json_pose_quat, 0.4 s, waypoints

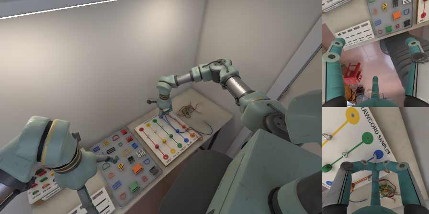R 533 -343 818, 3 2 -100, 26 -97 -2, 0, tips 0 -8 134, 6 4 134, -6 4 134. L 405 171 1071, 0 0 -100, 0 -100 0, 142, tips 0 82 147, 71 -41 147, -71 -41 147. Base. Camera 159 149 1537, 43 -54 -73, -78 -62 -1
{"right": {"position": [0.533, -0.343, 0.818], "rotation": [0.010, -0.991, -0.129, -0.014], "gripper": 0.000, "thumb": [0.000, -0.008, 0.134], "index": [0.006, 0.004, 0.134], "middle": [-0.006, 0.004, 0.134]}, "left": {"position": [0.405, 0.171, 1.071], "rotation": [0.000, -1.000, 0.000, 0.001], "gripper": 0.142, "thumb": [0.000, 0.082, 0.147], "index": [0.071, -0.041, 0.147], "middle": [-0.071, -0.041, 0.147]}, "base": [0.000, 0.000, 0.000]}

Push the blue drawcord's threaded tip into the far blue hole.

{"right": {"position": [0.539, -0.344, 0.823], "rotation": [0.020, -0.993, -0.113, -0.028], "thumb": [0.000, -0.002, 0.130], "index": [0.001, 0.000, 0.130], "middle": [-0.002, 0.001, 0.130]}, "left": {"position": [0.405, 0.171, 1.070]}}
